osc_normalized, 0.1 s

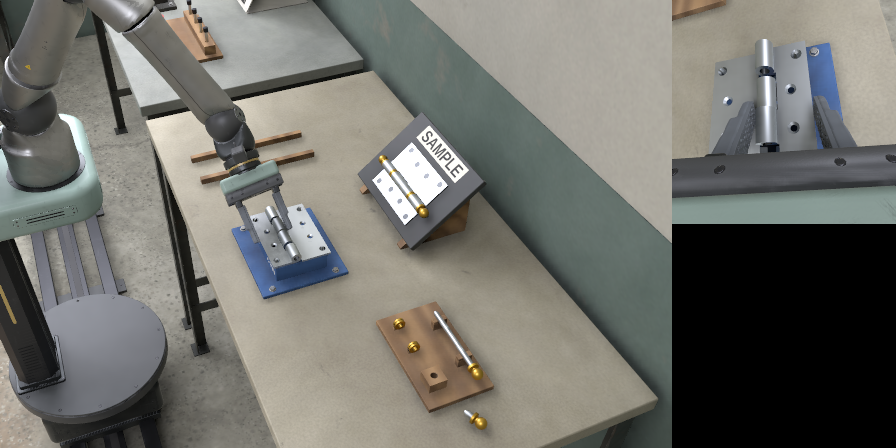R 415 -429 61, 13 -73 -67, -98 -1 -18, 55. Base. Camera 125 -1442 1037, 28 68 -68, 92 -38 1

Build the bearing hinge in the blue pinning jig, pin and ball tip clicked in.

[0.000, -0.002, -0.007, 0.000, 0.000, 0.000, 0.18, 0.000, 0.000, 0.000]
